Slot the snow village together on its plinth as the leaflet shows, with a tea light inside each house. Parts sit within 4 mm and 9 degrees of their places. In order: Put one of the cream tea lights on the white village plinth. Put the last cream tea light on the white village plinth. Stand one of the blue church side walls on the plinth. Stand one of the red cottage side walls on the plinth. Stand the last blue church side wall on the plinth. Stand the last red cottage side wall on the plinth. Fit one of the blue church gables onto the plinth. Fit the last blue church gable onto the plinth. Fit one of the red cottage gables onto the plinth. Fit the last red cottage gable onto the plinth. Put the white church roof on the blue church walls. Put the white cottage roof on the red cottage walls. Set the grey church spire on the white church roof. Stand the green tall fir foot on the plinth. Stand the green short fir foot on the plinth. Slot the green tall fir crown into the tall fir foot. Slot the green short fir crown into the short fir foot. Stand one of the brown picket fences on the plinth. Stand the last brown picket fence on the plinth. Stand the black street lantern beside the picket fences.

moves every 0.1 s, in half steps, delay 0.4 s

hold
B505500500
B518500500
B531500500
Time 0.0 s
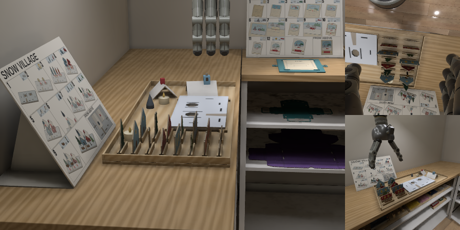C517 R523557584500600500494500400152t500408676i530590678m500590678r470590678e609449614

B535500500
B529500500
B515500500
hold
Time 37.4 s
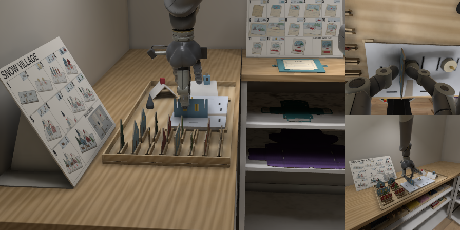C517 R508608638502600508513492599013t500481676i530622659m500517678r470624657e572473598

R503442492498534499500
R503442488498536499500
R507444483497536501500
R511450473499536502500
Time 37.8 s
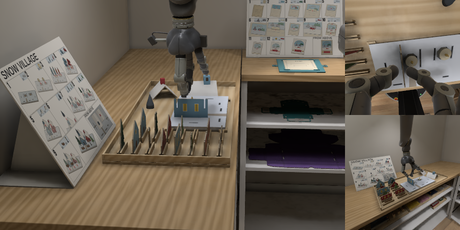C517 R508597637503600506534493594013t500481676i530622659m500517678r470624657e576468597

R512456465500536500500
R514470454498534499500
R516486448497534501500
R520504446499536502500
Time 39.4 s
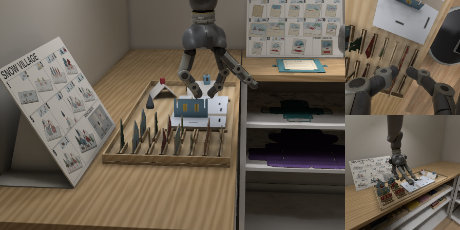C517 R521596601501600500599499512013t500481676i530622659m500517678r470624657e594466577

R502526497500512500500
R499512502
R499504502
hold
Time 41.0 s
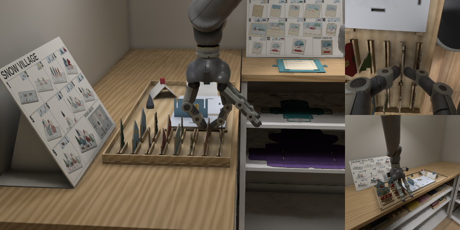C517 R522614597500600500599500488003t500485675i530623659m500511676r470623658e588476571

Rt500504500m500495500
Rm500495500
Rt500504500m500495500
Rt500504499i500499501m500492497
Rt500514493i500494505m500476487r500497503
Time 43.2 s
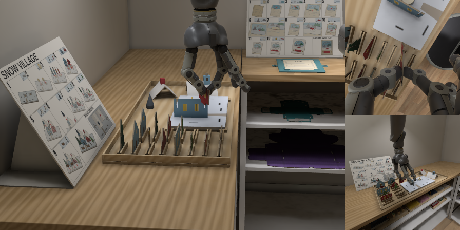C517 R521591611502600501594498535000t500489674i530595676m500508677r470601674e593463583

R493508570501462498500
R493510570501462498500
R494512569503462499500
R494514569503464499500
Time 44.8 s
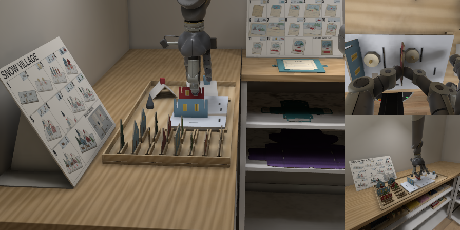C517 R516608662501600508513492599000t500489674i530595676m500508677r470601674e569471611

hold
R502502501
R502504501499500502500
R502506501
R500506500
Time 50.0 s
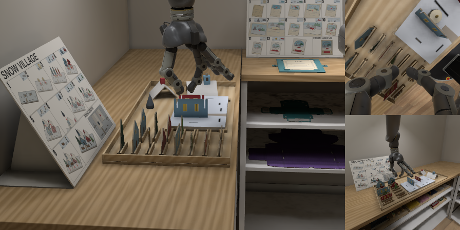C517 R506591605503600502589497545012t500482675i530624657m500517678r470623659e585470581

R489514424499536502500
R489522424498536503500
R491532436499532502500
R493538454499526502500
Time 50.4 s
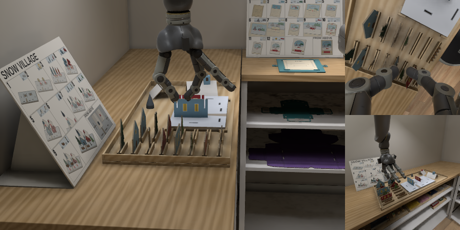C517 R504592587502600501598498519012t500482675i530624657m500517678r470623659e588474574

R495538472499520502500
R498530489499512502500
R501518498499506502500
hold
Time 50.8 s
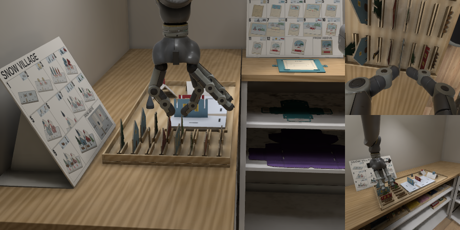C517 R501599573501600500600499494012t500482675i530624657m500517678r470623659e587481567

hold
hold
R499500502
hold
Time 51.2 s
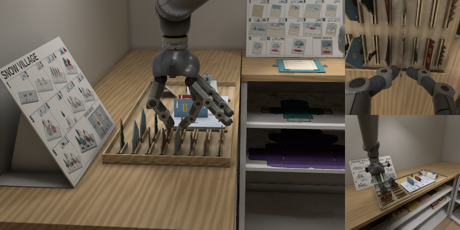C517 R501603572500600500599500488012t500482675i530624657m500517678r470623659e586484566

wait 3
R497506501t500501500m500498500r500502498
R497516501t500506498i500496503m500489496r500499500
R499524502t500502500i500499500m500497499r500502498
R499526502t500508497i500496503m500489495r500500499
R500522500t500501500i500502498m500500501r500505496
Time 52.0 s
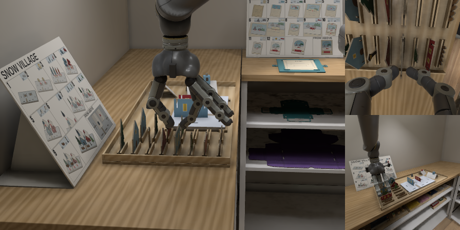C517 R501604572500600500599500488012t500482675i530624657m500517678r470623659e586484566

R500516500t500505498i500498502m500493498r500501499
Rt500496502i500503497m500507504r500505496
R500504500t500495502i500503498m500507503r500505496
Rt500495503m500508504
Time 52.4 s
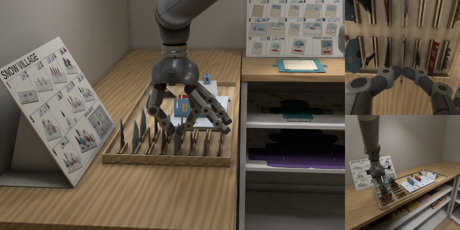C517 R501609572500600500599500488000t500486674i530621659m500509675r470619662e584487565

Rt500498501m500503501
Rm500500499
Rm500498499
hold
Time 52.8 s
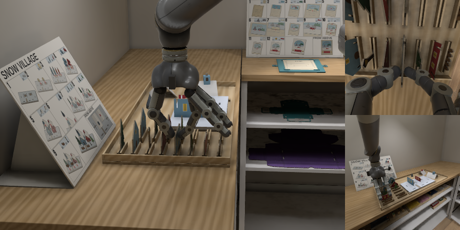C517 R501610572500600500599500488010t500483676i530625656m500516679r470623658e584488565

Rt500501500
hold
hold
Rt500506500m500494500
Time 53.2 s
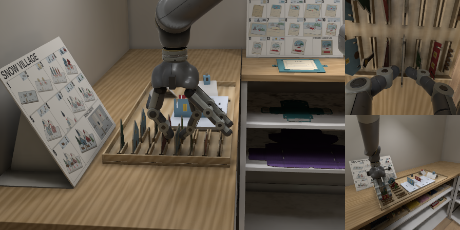C517 R501610572500600500599500488009t500483676i530625657m500515678r470624657e584488565

hold
Rt500506500m500494500
Rt500502499m500498499
R500494500t500511494i500498502m500482491r500497502
R500484500t500521488i500494505m500467480r500494505
R502468501500496500500t500528484i500492507m500458472r500493506
R503456507500488500500i500492506r500492506
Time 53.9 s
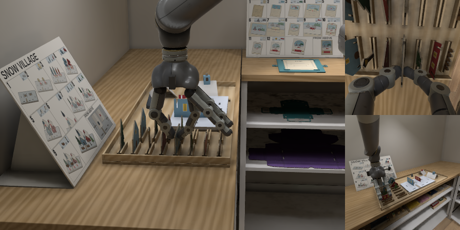C517 R501610572500600500599500488000t500487677i530625657m500511679r470624657e584488565

R504448519501480498500t500526485i500492506r500492506
R507448539499472497500i500492506r500492506
R510452556499466497500i500492505r500492505
R514460565501464498500i500492505r500492505
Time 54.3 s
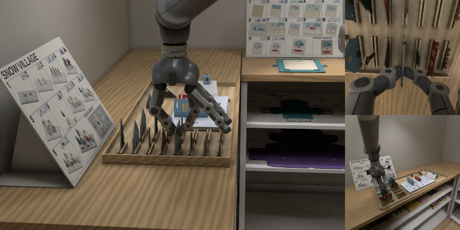C517 R501605572500600500600500490000t500489675i530619662m500509677r470619662e586484566

R515468571501464498500i500493504r500492505
R515474571499464497500i500492504r500492505
R514480575502464497500
R514482575502466497500i500493503e498480525
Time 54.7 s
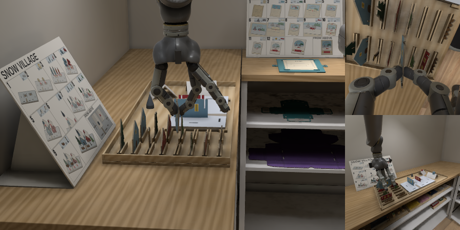C517 R503594581501600500599499513000t500490675i530609669m500509677r470608669e588475572

R517484575501466498500i500494503
R517488575501464498500
R515490578501464498500
R514490575501464498500
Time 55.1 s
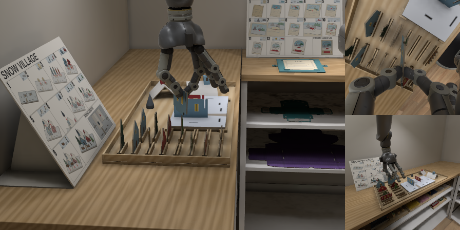C517 R506589597502600501592498540000t500490675i530600674m500509677r470600674e588469579

R516494576502466497500
R516496576504466498500
R516502576503464499500
R517506575503464499500
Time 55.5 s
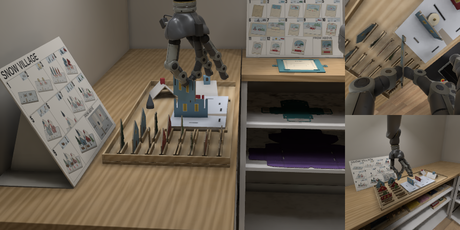C517 R509586614503600502577497563000t500490675i530595676m500509677r470599675e587464587

R516512576503466499500
R515520573503466499500
R514534565501464498500
R512548557503464499500
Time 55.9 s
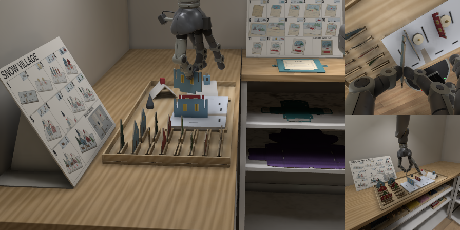C517 R513586631503600504557495582000t500490675i530595676m500509677r470599675e585461595

R510554543503468499500
R507554524503472499500
R504548512502478501500
R501534503502486501500
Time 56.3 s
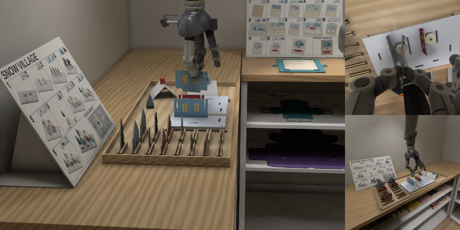C517 R516592646503600506533493594000t500490675i530595676m500509677r470599675e580463602

R500518500
R501506498500498500500
R500500500
hold
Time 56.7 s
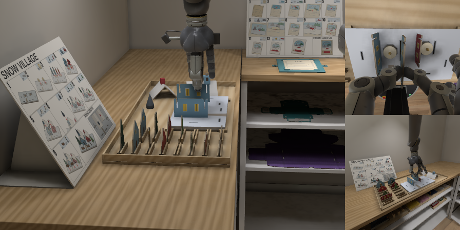C517 R517603651502600508514492599000t500490675i530595676m500509677r470599675e575467605

hold
R500504500499500504500
R500508500
R502508501
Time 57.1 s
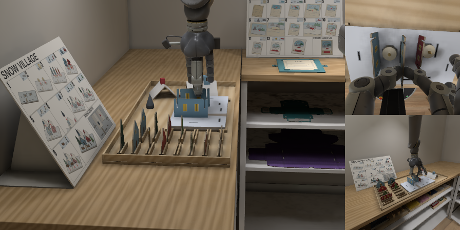C517 R518605651502600508512492599000t500490675i530595676m500509677r470599675e574467605

R500508500
R500510500499500502500
R500510500
R502510501
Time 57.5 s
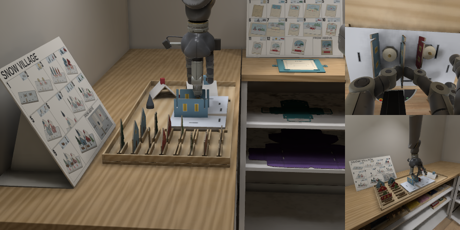C517 R517606651500600508512492599000t500490675i530595676m500509677r470599675e574467605

R500508500
R500506500
R500502500
hold
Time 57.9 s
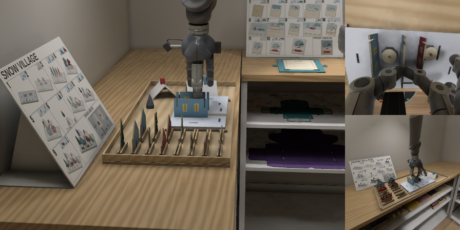C517 R517608651499600507512493599000t500490675i530595676m500509677r470599675e573468606

hold
hold
Rt500519490m500468481
R500500500t500507497m500488495
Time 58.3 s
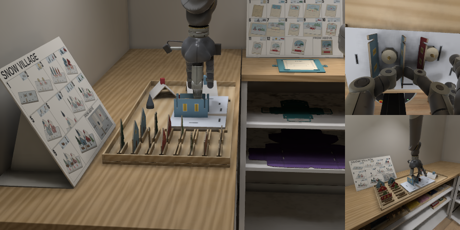C517 R517609651499600507512493599000t500489675i530595676m500509677r470599675e573468606

Rt500499500m500501500
Rt500498500m500502500
Rt500497500m500503500
Rt500496500m500503500
R500500500t500494500i500514492m500505500r500512492
Rt500495501i500517491r500515491
Ri500517490r500516490
Ri500516489r500514489
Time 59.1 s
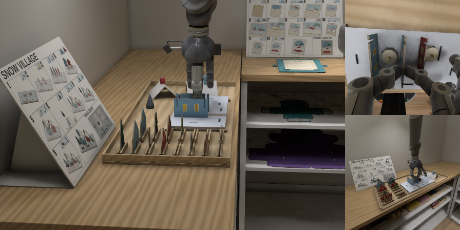C517 R517609651499600507512493599003t500486675i530595676m500513678r470599675e573468606

Ri500513490r500508494
Ri500510492r500505496
Rr500505496
Rr500504496
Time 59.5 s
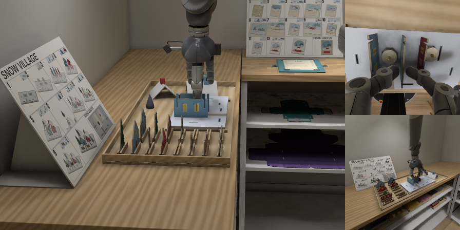C517 R517609651499600507512493599012t500482676i530614665m500517678r470617664e573468606

Ri500501499r500503497
Ri500501499
hold
hold
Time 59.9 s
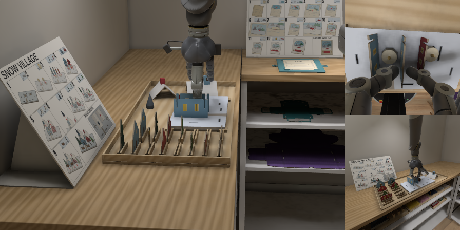C517 R517609651499600507512493599012t500482676i530624658m500517678r470622659e573468606

R500486500
R500472500500502500500
R499458497500512500500
R501448491498524499500
R500440478498532499500
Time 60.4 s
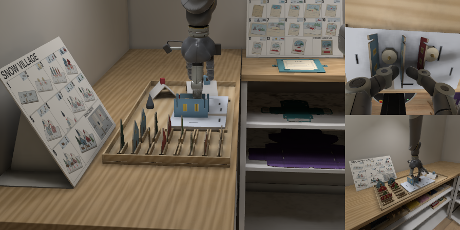C517 R517609651499600507512493599012t500482676i530625657m500517678r470624657e574467606

R502438465497536501500
R502448451497536501500
R503462439498536499500
R501476431497538498500
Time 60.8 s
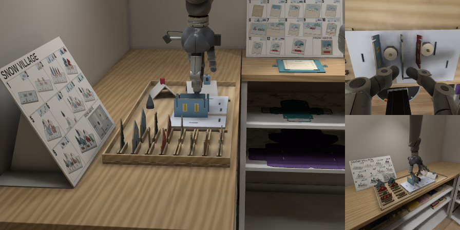C517 R517599650500600507524494597012t500482676i530625657m500517678r470624657e580463603

R500486425496538499500
R502494426497538501500
R503500425497536501500
R503506425497536501500
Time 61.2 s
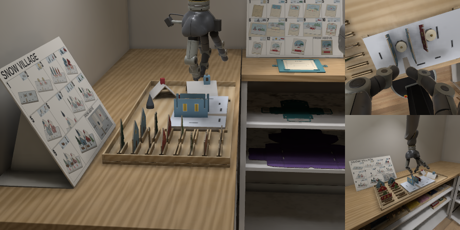C517 R518588638501600505551495586012t500482676i530625657m500517678r470624657e587459596

R502508426497538501500
R502510426498538503500
R503512425498536503500
R505514426496536502500
